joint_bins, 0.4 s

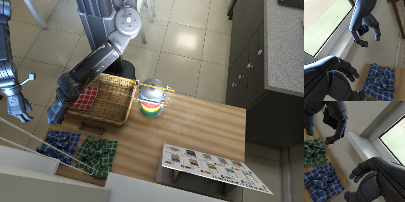R joints 44 3 -45 55 22 -51 14, 642 -3 258, 3 1 -100, 92 39 3, 26, tips 12 20 104, 20 59 105, 5 59 105, -9 34 56, -18 33 50. L joints 56 30 -74 66 66 -38 -3, 629 129 265, 2 -2 -100, -80 60 -3, 26, tips 12 -20 104, 20 -59 106, 5 -59 105, -8 -34 55, -18 -33 50. Torso joints 941. Base. Camera 839 524 1069, -42 -5 -91, -22 97 4

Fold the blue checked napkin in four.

132 125 128 120 128 131 127 82 129 128 128 128 128 128 128 128 128 128 128 128 128 128 128 128 125 129 122 129 130 126 83 128 128 128 128 128 128 128 128 128 128 128 128 128 128 128 128 128 128 128
